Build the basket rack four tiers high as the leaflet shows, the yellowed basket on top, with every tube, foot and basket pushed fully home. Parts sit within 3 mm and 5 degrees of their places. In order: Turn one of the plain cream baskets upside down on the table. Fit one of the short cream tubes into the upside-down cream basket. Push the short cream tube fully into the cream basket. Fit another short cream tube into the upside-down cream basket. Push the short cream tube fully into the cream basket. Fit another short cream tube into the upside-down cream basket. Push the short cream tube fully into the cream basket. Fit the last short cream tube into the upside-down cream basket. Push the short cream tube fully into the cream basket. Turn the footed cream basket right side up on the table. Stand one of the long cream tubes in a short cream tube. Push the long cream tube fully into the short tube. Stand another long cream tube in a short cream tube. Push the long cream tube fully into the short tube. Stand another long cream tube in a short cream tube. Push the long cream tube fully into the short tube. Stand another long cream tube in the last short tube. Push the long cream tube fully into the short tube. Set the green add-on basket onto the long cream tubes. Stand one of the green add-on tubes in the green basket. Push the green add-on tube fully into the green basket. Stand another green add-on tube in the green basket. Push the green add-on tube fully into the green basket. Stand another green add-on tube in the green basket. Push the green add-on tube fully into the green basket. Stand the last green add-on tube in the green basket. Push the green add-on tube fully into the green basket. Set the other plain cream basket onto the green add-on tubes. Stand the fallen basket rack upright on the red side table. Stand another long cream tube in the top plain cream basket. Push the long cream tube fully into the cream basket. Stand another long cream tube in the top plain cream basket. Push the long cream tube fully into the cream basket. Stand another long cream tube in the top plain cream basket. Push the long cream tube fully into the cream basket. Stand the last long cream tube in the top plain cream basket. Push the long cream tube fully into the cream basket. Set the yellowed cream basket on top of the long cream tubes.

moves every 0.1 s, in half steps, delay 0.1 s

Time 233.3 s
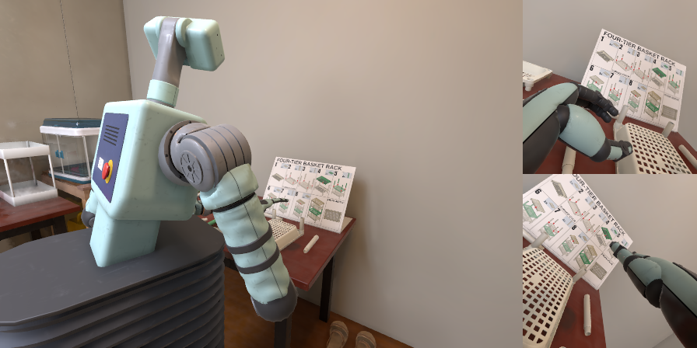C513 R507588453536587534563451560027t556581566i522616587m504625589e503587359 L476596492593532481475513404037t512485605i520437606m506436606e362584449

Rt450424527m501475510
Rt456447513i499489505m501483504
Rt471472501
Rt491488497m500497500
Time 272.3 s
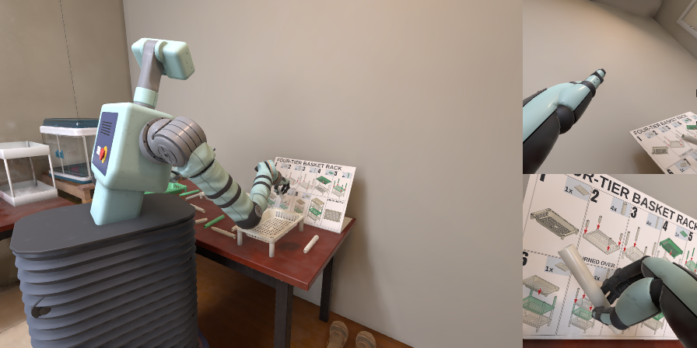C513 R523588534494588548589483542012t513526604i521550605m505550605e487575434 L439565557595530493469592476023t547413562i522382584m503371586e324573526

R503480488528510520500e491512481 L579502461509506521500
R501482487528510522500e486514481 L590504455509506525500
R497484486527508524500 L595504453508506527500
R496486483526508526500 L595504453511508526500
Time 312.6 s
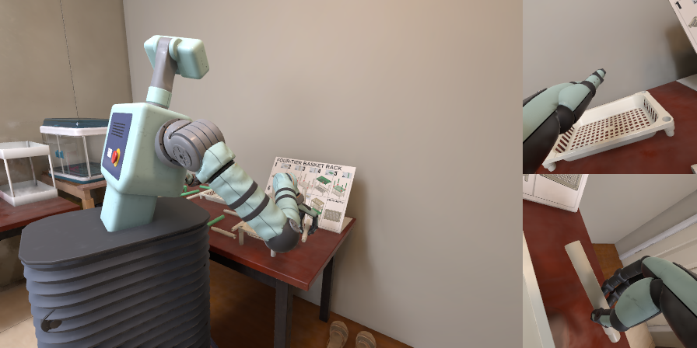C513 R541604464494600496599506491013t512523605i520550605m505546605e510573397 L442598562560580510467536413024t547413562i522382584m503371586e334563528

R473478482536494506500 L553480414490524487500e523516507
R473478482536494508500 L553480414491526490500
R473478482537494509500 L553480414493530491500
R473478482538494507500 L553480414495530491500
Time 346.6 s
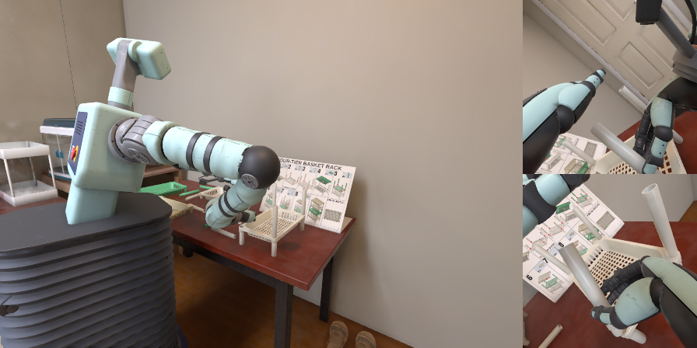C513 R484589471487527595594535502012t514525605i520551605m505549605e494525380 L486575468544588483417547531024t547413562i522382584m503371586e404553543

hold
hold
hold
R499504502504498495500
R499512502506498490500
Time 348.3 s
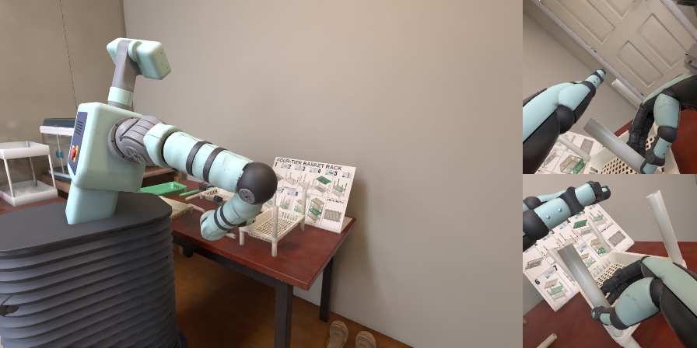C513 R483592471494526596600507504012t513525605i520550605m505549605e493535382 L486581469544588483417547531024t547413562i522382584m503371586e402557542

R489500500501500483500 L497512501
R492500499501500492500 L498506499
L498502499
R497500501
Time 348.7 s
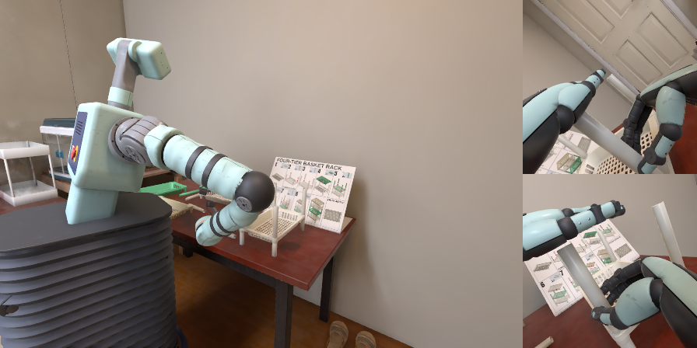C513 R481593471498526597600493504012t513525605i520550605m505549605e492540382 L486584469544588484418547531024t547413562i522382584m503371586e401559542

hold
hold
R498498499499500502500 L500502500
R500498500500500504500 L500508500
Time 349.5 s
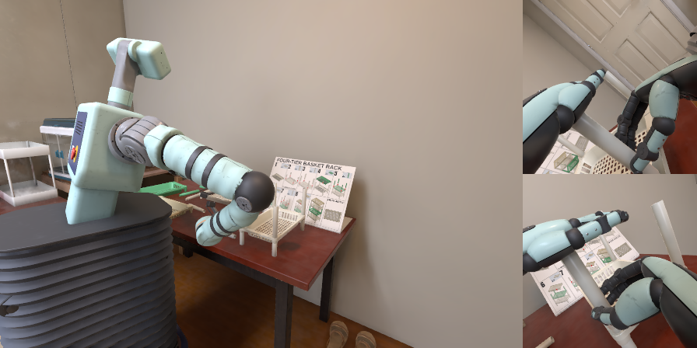C513 R482593471497525597600495504012t513525605i520550605m505549605e492540382 L486587468544588484418547531024t547413562i522382584m503371586e400560540

R500506500 L501512503
R502508501 L501518503
R502512501 L499522502
R500510500 L499518502
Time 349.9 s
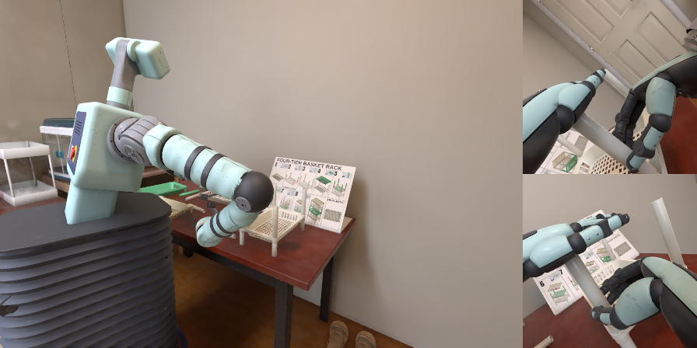C513 R482594471497525597600495504012t514525605i521550605m505549605e492540383 L486589469545588483418548531024t547413562i522382584m503371586e400561540

R500504500 L499516502e497506497
R502504501 L501516503499500497500e495506496
L503518503e493510495
Le493512495
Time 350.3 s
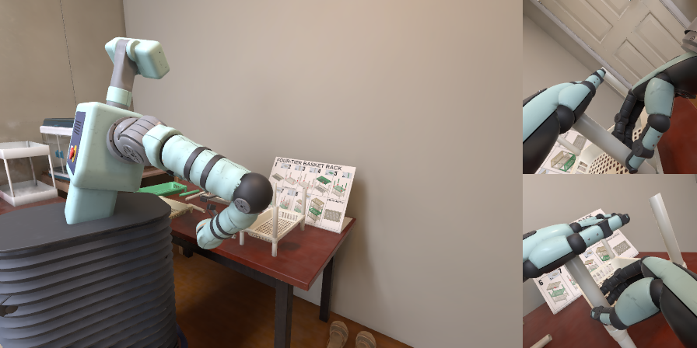C513 R482595471497525597600495504012t514524605i520550605m505549605e491541383 L486590468545588483418548531024t547413562i522382584m503371586e400561540

R502502501499500502500 L503518508498498499500
Rt497516495m500492496 L504518510
L500518506
L493518501
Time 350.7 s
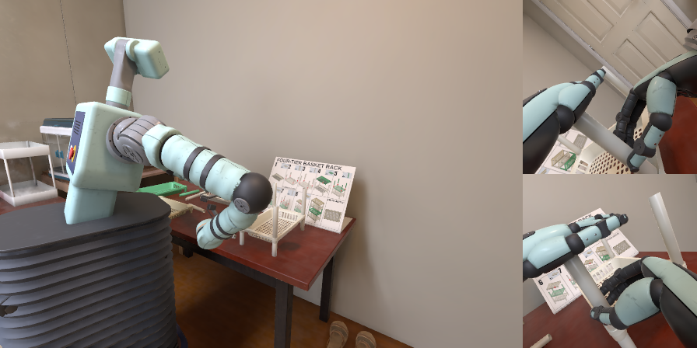C513 R482595471497525597600495504012t514524605i521550605m505548605e491541383 L486590469545588483418548531024t547413562i522382584m503371586e400561540

L497518497
L505518493
L510518498
L509518504
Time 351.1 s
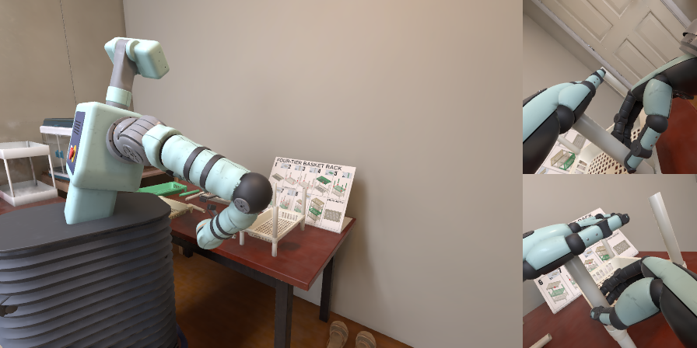C513 R482595471497525597600496504012t514524605i520550605m506548604e491541383 L486590468545588483418548531024t547413562i522382584m503371586e400562539

L506518507
L502518505
L500518504
hold
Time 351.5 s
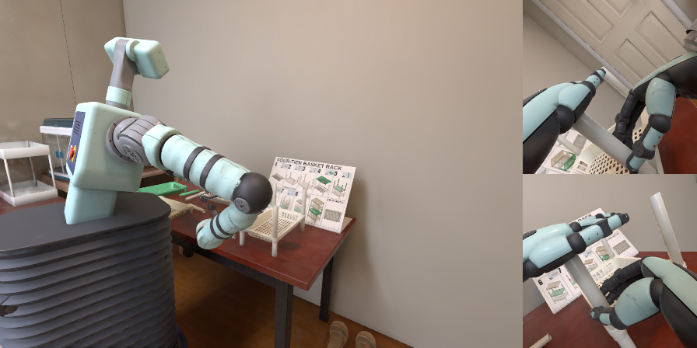C513 R482595471497525597600496504012t514524605i520550605m506548604e492541383 L487590468545588483418548531024t547413562i522382584m503371586e400562539

hold
L499490502
L494460498e506484511
L479432483e509482510
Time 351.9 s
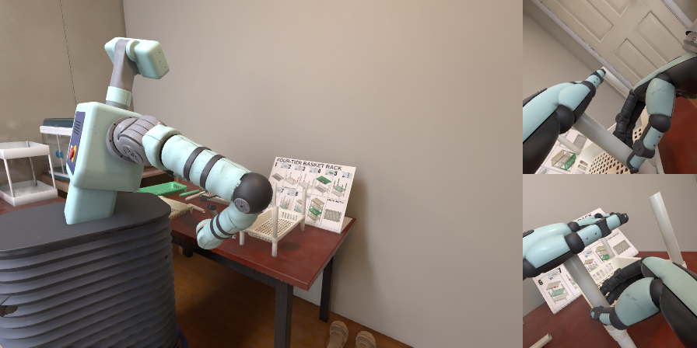C513 R482595471497525597600496504012t514524605i520550605m506548604e492541383 L486589469545588484418548531024t547413562i522382584m503371586e400562540

L458424470e507488503
L460438471
L472460480
L485480489
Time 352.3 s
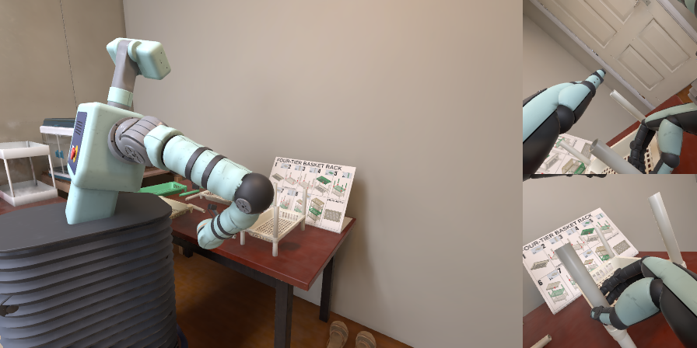C513 R482595471497525597600496504012t514525605i521550605m506549605e492541383 L480576464546587483418549530024t547413562i522382584m503371586e402559541

hold
L498498499
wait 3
Lt503502501i500499499
Lt516516510i500506506m501505506
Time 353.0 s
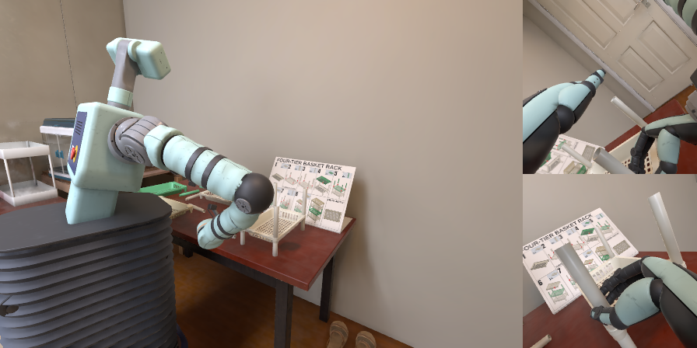C513 R482595471497525597600496504012t514525605i521550605m506549605e492541383 L479573462546587483418549530024t547413562i522382584m503371586e402559540

Lt518540525i499517514m501517514
Lt500564537i498525518m502527517
Lt463576533m501532513
Lt454561518i499514507
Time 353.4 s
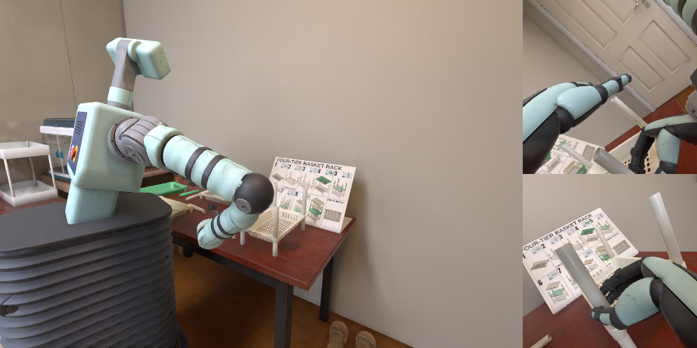C513 R482595471497525597600496504012t514525605i521550605m506549605e492541383 L479573462546587483418549530043t564448586i521397597m505388599e402559540

Lm500512502
Lt483518497
hold
R498496499500500500500 Lt495504499
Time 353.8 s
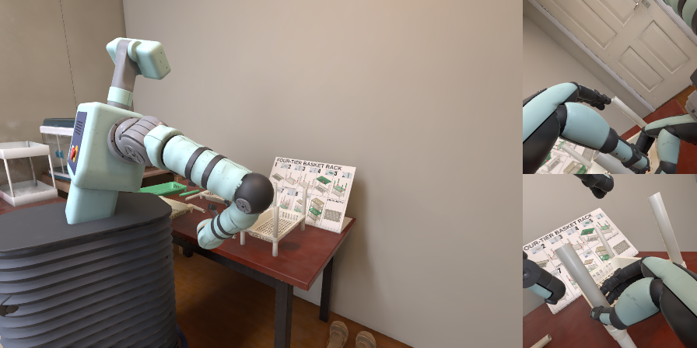C513 R482595471497525597600496504012t514525605i521550605m506549605e492541383 L479573462546587483418549530081t519507604i520412605m505410605e402559540

Lt495501500
hold
hold
hold
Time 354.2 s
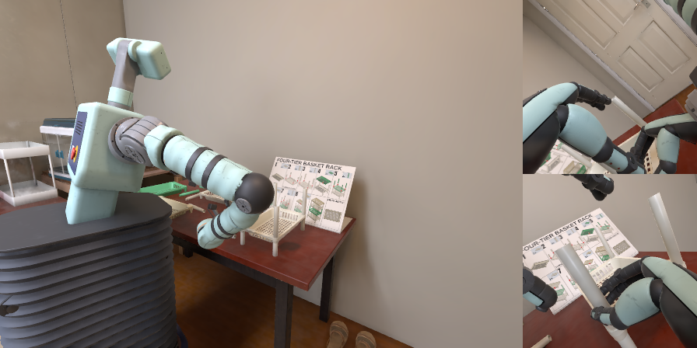C513 R482595471497525597600496504012t513525605i520550605m506549605e492541383 L479573462546587483418549530081t513510603i520412605m505410605e402559540

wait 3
Rt498511497i499496498m499494498 L500484511497494497500t500493501i500504501m500503500
Rt499503499i500499499m500498499 L505468524493484495500t500487501i500509500m500509500
R497496501t500499500i500501500m500501500 L510456539490476494500t500485501i500511500m500512500
Rt500499500i500501500m500501500 L514446551489470491500t500488500m500512500
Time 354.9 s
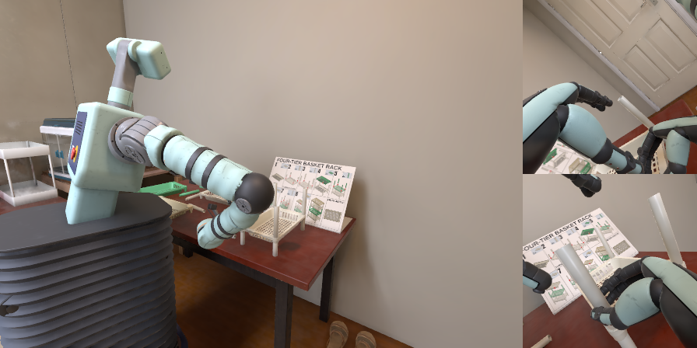C513 R482595471497525597600496504014t514524605i521551605m506549605e492541383 L480569466549586484417552522070t513501605i519420606m505416605e400561540

Rt500498500i500502500m500502500 L512446561489466491500t500488500i501508499m500512500
R499498497t500498500i500503500m500502500 L509450567489464491500t500494500i500511500m500512500e487514499
R499498482502502501500t500494500i500507501m500508500 L506458574488464493500t500494500i500505500m500505500e486512503
R501496466504504502500t499491499i500511500m500512500 L502464579490464494500i500505500m500505500e482514501
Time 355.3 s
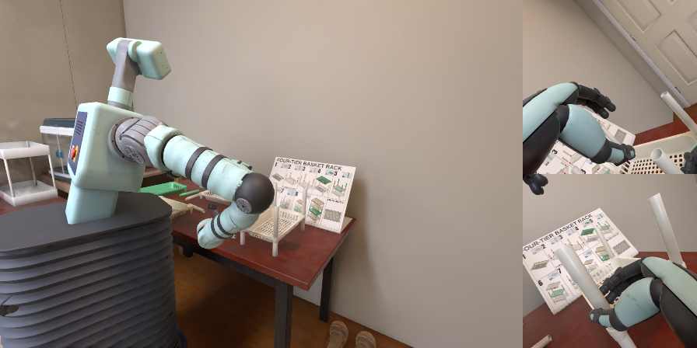C513 R482595471497525597600496504018t514522605i521553605m506551605e492541383 L483559478557582489418557499047t513489605i520430605m505430605e398563540

R505492450507510503500t499494500 L498468584490462494500t500497500i500501500m500501500e480516501
R510490439512516503500 L494474588489462495500t501488498i500506499m500506498
R513490443517520505500 L490480591491464496500t500498500i500501500m500502500
R515490448521524507500t500501500 L485486593493462497500t501491498i500506499m500506499
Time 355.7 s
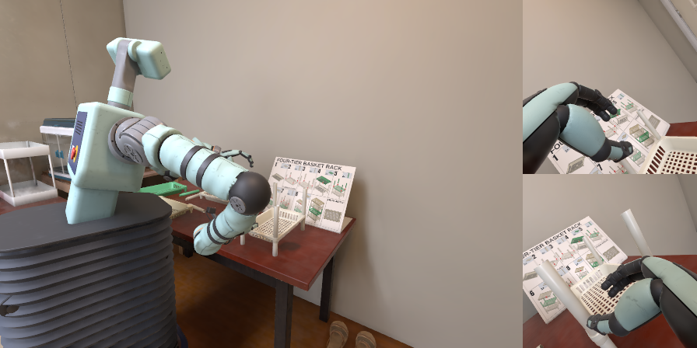C513 R484594460504520598600498497036t513514605i521563605m506563605e489539376 L483553497562579497424559472037t513484604i520435605m505434605e394567540

R517492453520526508500 L479492597492462499500t500505501i500499501m500499501e474516505
R518492456523528507500 L475496598492462499500e473514508
R518492457523528507500 L471500596492462499500e472516506
R518492457523528507500 L465504596492464499500e471518503
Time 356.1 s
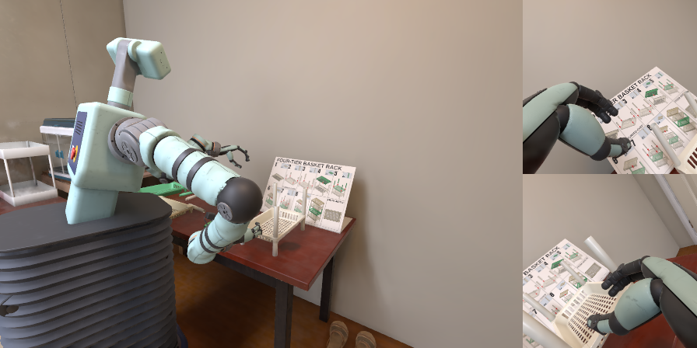C513 R489592449522505597597506478036t513515605i521564605m506563605e484541369 L479551518562578509436557448034t513483604i520436606m505436605e388571541

R518492456523528507500 L461508594493464501500e469518502
R518490457522530509500 L457512593495464502500e470516500
R518490457522530509500 L454516591495464502500e467514501
R518492457523528507500 L448520589492464503500e467514501
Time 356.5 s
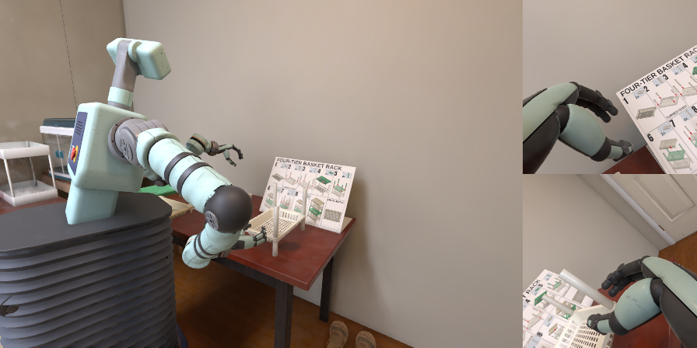C513 R495590439542491590590518460036t513515605i521564605m506563605e479543364 L471553539558579520452553430037t513485605i520435606m505435605e380575542

R518490457523528507500 L445522586494464504500e466514499
R518490457521528507500 L444524583494466504500e467514497
R519490458521528507500 L441526580494466504500e467514497
R519490458522528509500 L436528577496466505500e467514497
